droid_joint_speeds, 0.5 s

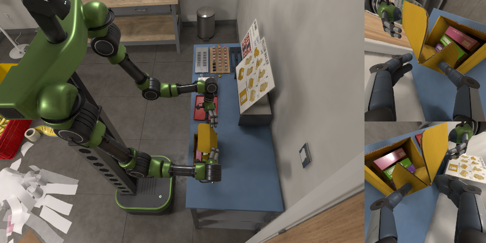R joints 5 15 80 23 -105 -70, 558 -97 991, 12 86 -49, 38 41 82, 54, tips 0 -36 145, 12 34 146, -12 35 146. L joints 4 15 80 24 -105 -70, 558 91 990, 11 -87 -48, -38 41 -83, 53, tips 0 36 146, 12 -34 147, -12 -34 146. Torso joints 779. Base. Camera 525 -635 2155, -10 54 -83, 99 5 -9

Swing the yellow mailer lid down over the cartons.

[0.06, -0.36, 0.20, 0.06, 0.55, -0.57, 0.58, 0.000, 0.000, 0.000, 0.000, 0.000, 0.000, 0.000, 0.000, 0.000, 0.06, -0.35, 0.19, 0.06, 0.54, -0.57, 0.59, 0.000, 0.000, 0.000, 0.000, 0.000, 0.000, 0.000, 0.000, 0.000, 0.000, 0.000, 0.000, 0.000]
